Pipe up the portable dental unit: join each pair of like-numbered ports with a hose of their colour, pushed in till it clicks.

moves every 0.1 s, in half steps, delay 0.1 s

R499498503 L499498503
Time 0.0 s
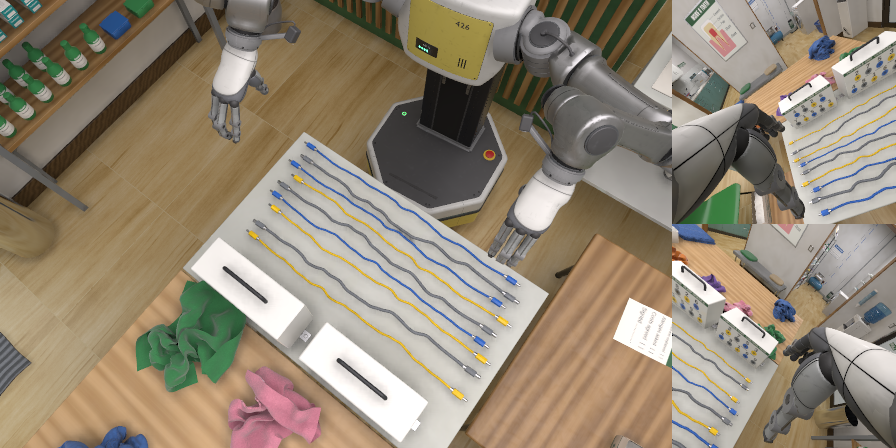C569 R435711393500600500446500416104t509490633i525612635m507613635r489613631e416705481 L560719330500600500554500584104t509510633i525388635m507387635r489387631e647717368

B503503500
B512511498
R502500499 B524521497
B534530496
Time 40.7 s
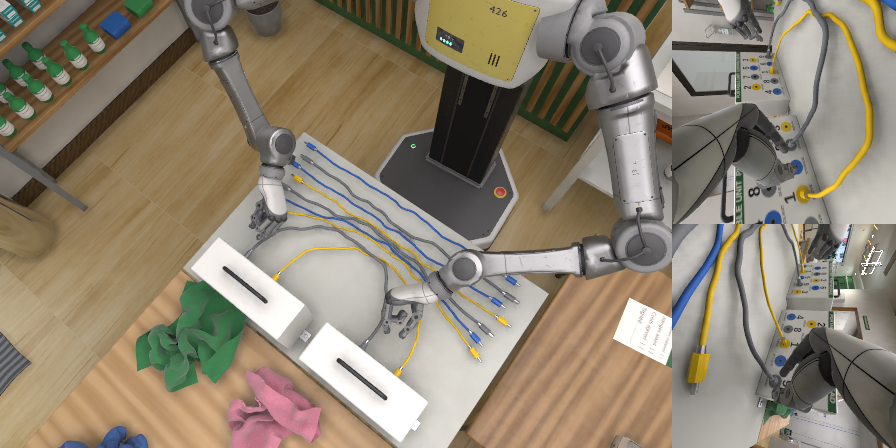C569 R421793360433562459550497413009t516533634i517569635m507548577r489543570e413701459 L509792294477561424596503473009t516467634i517431636m507453575r489457570e628740329

R513498529501538497500m500499504r500500501e505512478 L553498505503464501500m500500502
R512498528501536497500m500500502r500500501e506510475 L551498504503464501500m500500502
R514496527501536497500m500500502 L551500504504464500500m500500502
R512496528501536497500 L551500504504464500500m500500502
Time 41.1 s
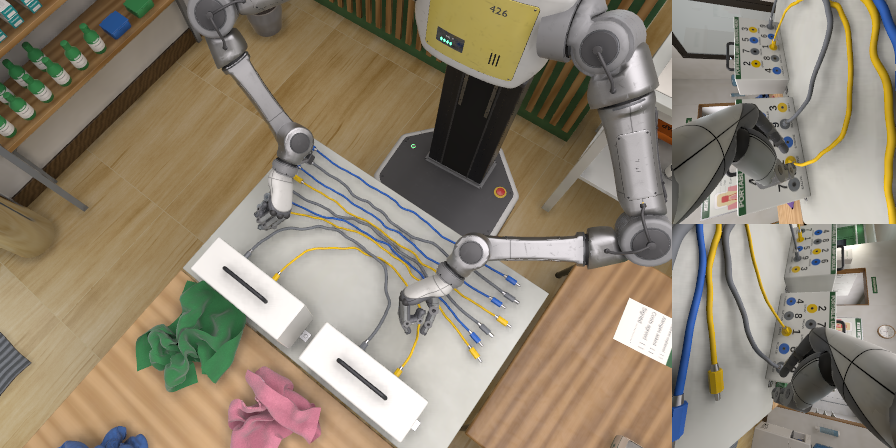C569 R423793367426564479525496403008t516533634i517569635m507547580r489543571e413703456 L520792295497563423600504499008t516467634i517431636m507453578r489457571e633744334

R513498529501536497500 L554500504503464501500m500500502
R512498528499538498500 L554500504502466499500
R512498528499538498500e510524475 L553502503503464498500
R514500527500536496500 L553504503504464500500
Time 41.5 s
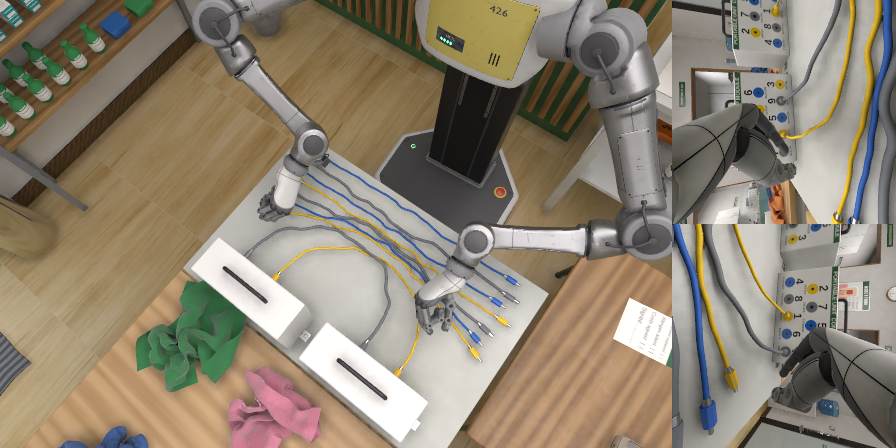C569 R425793373425566497502497400008t516533634i516569635m507547580r489543571e415708454 L531792296514565426598504521008t516467634i517431636m507453580r489457571e636748338

R511502526501536497500 L552504501503464501500e499518514
R511504526501536497500 L553506503503464501500e497516514
R511504526501536497500 L552508501503464498500
R511508526501536497500 L552510501503464498500
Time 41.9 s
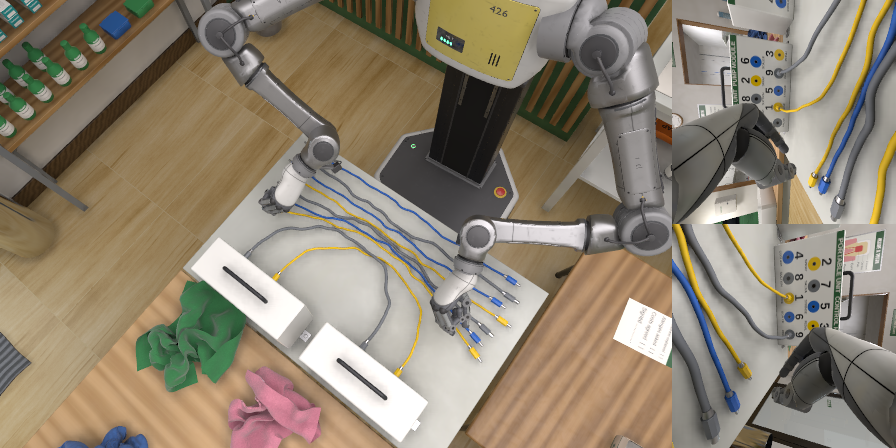C569 R428794381429568519473498404008t516533634i516569635m507547580r489543571e417713450 L545794296534568435587503549008t516467634i517431636m507453580r489457571e637752342

R509512527501536497500 L550514502504464500500
R508516528500536496500e515532486 L550518502504464500500
R507518526500536496500e515530486 L549522500504466500500
R508518521499528498500e514528489 L539518499502472499500
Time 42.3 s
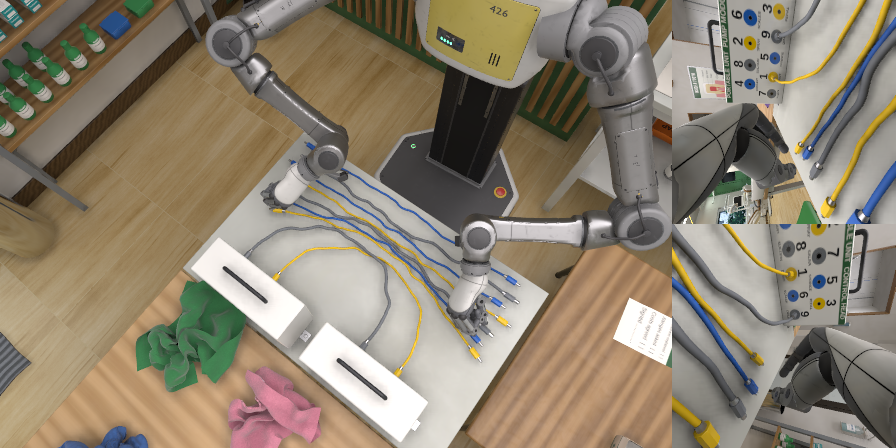C569 R429797387438570535451500413008t516533634i516569635m507547580r489543571e419719448 L555797297548570447573501568008t516467634i517431636m507453580r489457571e637756346

R507514515500520500500 L527516502502480499500
R502506508 L513508502
hold
R500498500500500500500 L501498502
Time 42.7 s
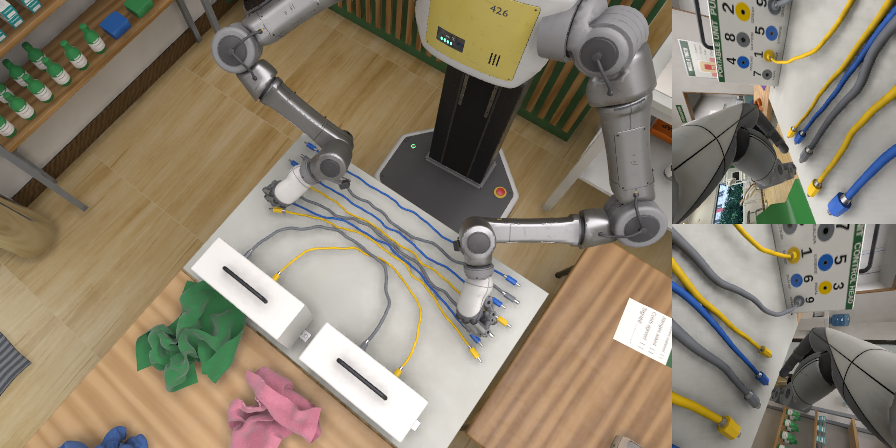C569 R431800390445571544438500422008t516533634i516569635m507547580r489543571e421724447 L562800297555571456562500578008t516467634i517431636m507453580r489457571e637759349

hold
R501498502
R504502502502494503500 L499500503496502498500
R505504501505488509500 L498504504493506493500
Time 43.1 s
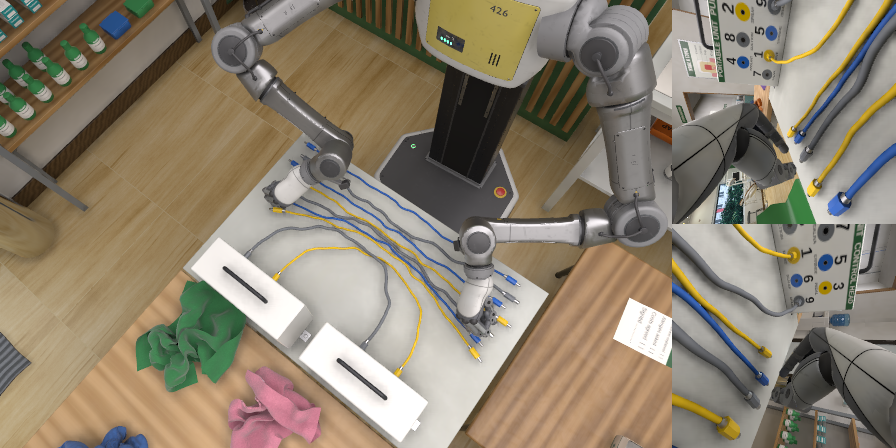C569 R431800390444571544438500421008t516533634i516569635m507547580r489543571e422724447 L562800297555571456563500578008t516467634i517431636m507453580r489457571e637759349

R507508500507482512500 L497508507491510489500
R510512501508478514500 L498512508488514488500
R509520504508478514500 L500518507488514488500
R507526503507480512500 L499524505491512489500
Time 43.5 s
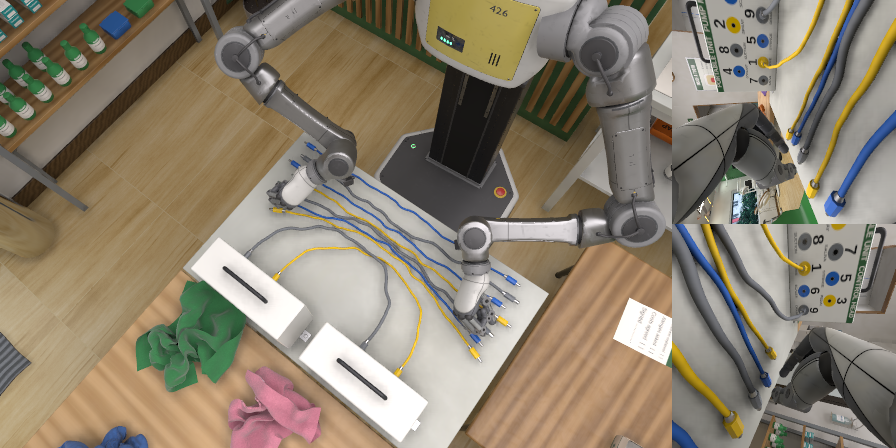C569 R432803390433563539450500414008t516533634i516569635m507547580r489543571e423725445 L561802298557562446569501573008t516467634i517431636m507453580r489457571e637759349

R504528502505486509500 L499528503493508493500
R501528502503494505500e509512488 L499526503495506496500
R501520502501498502500 L502520503
R501512502 L501514502e495500496
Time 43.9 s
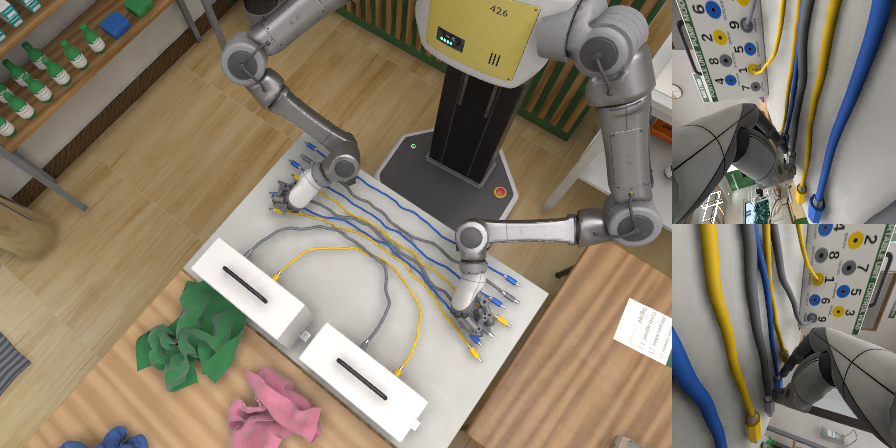C569 R432808390426557535457500410008t516534634i516569635m507547580r489543571e425728442 L561808298556557440573501569008t516467634i516433635m507453580r489457571e636760350

Rt500499500
hold
Rt500498501
Li499497501
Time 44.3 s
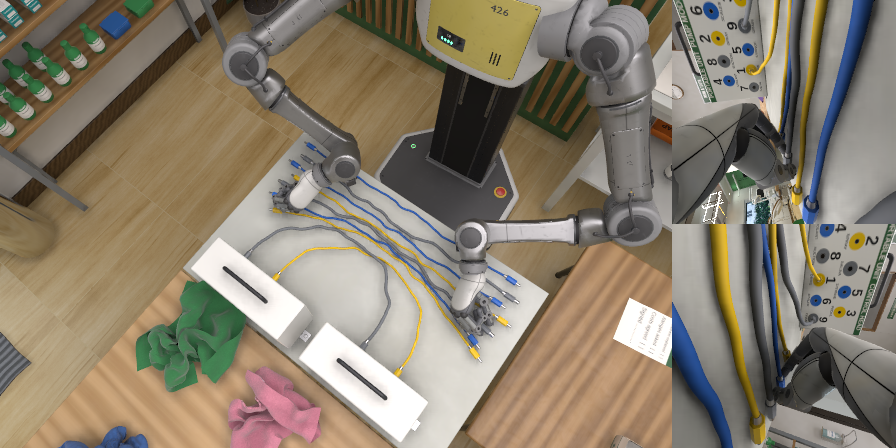C569 R432809390426557535457500410007t516534634i516568635m507547580r489543571e425729442 L561809298556557440573501569008t516468634i517434635m507453580r489457571e636760349

Rt500498501 Li499496501
hold
Lt500499501i499495501
Rt500500501 Li500498501
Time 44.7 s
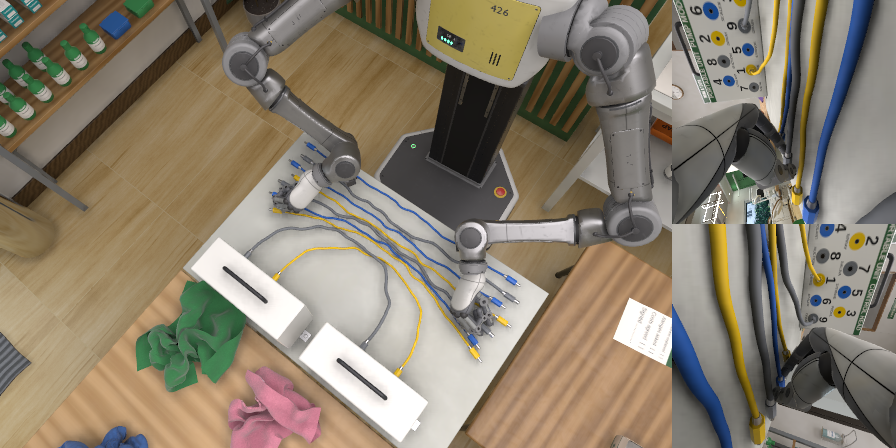C569 R432809390426557535457500410007t516534634i516568635m507547580r489543571e425729442 L561809298556557440573501569008t516468634i517434635m507453580r489457571e636760349

Rt501504500i501496500 Lt500496500i500502501
Rt501505500 L503500501t501493500i500505500
R499502503t501507499 Li501506500
Ri501494500 Lt501493499i501508499
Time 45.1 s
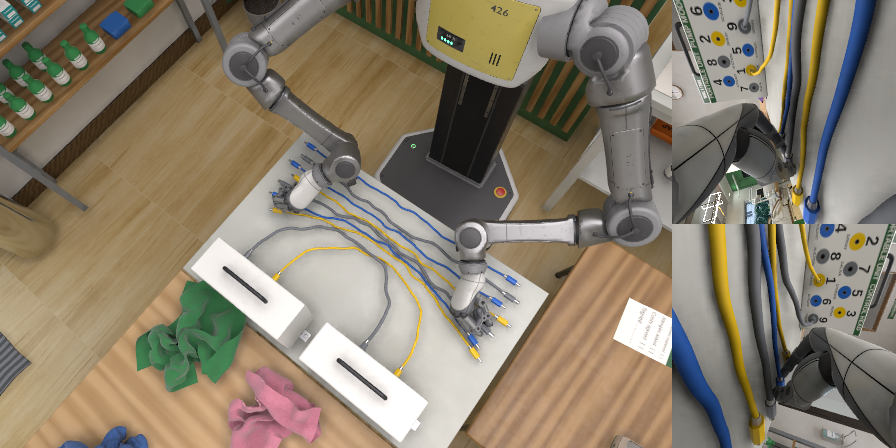C569 R432809390426557535457500410006t516534635i516567636m507547580r489543571e425729442 L561809298556557440573500569005t516465635i517435636m507453580r489457571e636760349

Rt501507500 Lt501493498i501507498
Rt500502500i500496500 L502500499t503478492i504520492m500500498r500500498
R499492503t501514495i502487495m500500499r500500499 L502490499t504466485i506532484m500500496r500500497
R500478500500496500500t503527488i505474488m500500496r500500497 L500476500500502500500t505462481i508537480r500500497
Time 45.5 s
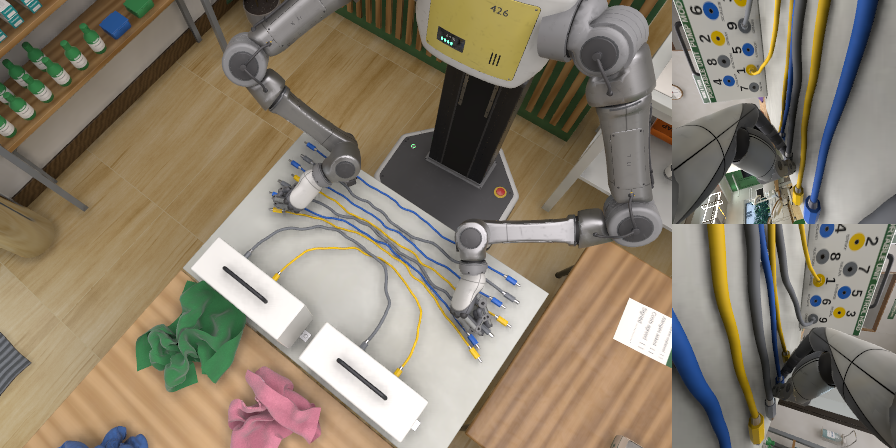C569 R432809390426557535457500410003t516537636i517565637m507547580r489543571e425729442 L561809298556557440573500569002t516463635i517437636m507453580r489457571e636760349

R500458493500488500500t504533484i506469484 L495458499499512498500t504465483i506535481m500500497r500500497
R502446487501478502500t503526489i505476489m500500496r500500497e481452500 L489444493499524498500t503473489i505528487m500500497r500500497
R500452481500470504500t501517494i503484494m500500497r500500497e482450497 L484452489497532499500t502481493i504520492m500500497r500500497
R500470477500468504500t501516494i503483494m500500497r500500497e484458500 L482470485497534499500t502480493m500500497r500500497
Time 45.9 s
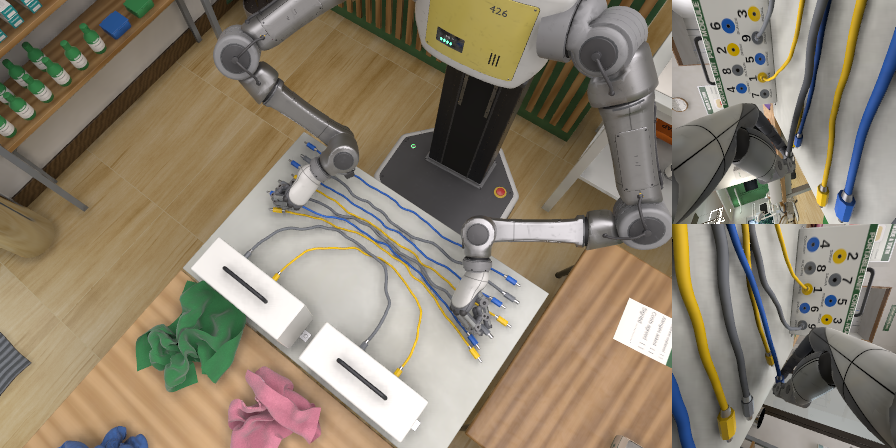C569 R432800387422556526468501405000t517539634i517564635m507547576r489543568e422723443 L559799297549556433580500559000t517462634i517437636m507453575r489456566e639756346

R499484475501466502500t501516494m500500497r500500497e487462501 L478484483499536498500t502476491i504524490m500500497r500499497
R498488473501466502500t501519493i503481493m500500497r500501497 L476488480499538498500t503473489i503528487m500500497r500499497
R496490470500466500500t502523491i504477490m500500497r500501497 L476494480500538500500t504469486i503531484m500500497r500499497
R497490469500466500500t503526489i505474488m500500497r500501497 L476496480500538500500t505466484i503534481m500500497r500499498
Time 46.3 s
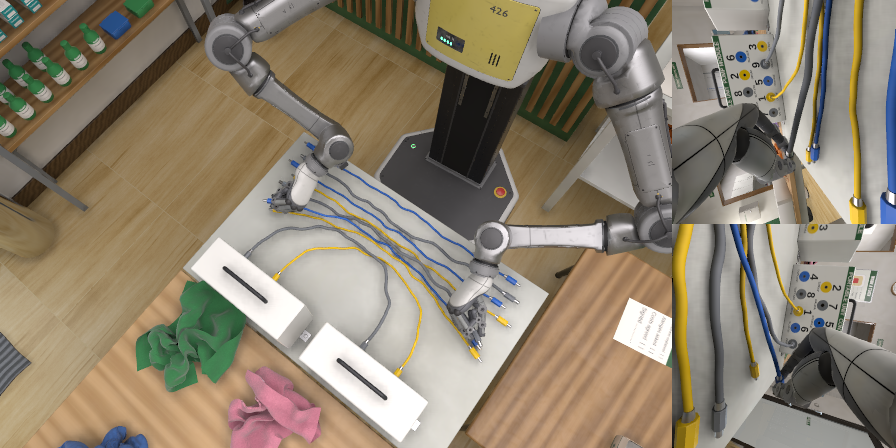C569 R432797380417555507493501400001t517539634i517564636m507547572r489544564e420714443 L553796292531555422593499536000t517461634i520437636m507453571r489456563e645747342

R497490469499464498500t503530487i506471486m500500497 L475494478500538500500t505463482i506537480m500499498
R497492469501464497500t504533485i507468484m500500497r500501498 L474496476501538502500t506463482m500499498r500498499e511458477
R495494468501466497500t504536482i507465481m500501498 L474498476503538501500t505463482m500499499
R496494467499466498500t504536482r500501499e490484525 L474498476503538501500t505463482
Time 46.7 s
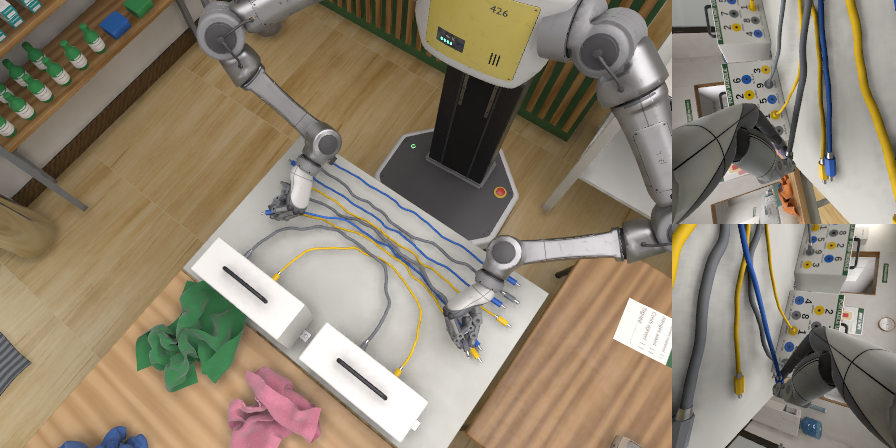C569 R431795372418555485519501402000t517539634i517563635m507548569r489545561e417708445 L546796287509555417600499510001t517461634i517437636m507452568r489454561e648739337

R494494466499464498500t504536482r500501499e490488530 L473498474503538501500t505463482
R495496468501464497500t504535482e492478517 L473498474503538501500t505463482
R494496466500464496500t504535482 L472500473503538501500t505463482
R493496462498464497500t504535482 L471500471504538502500t505463482
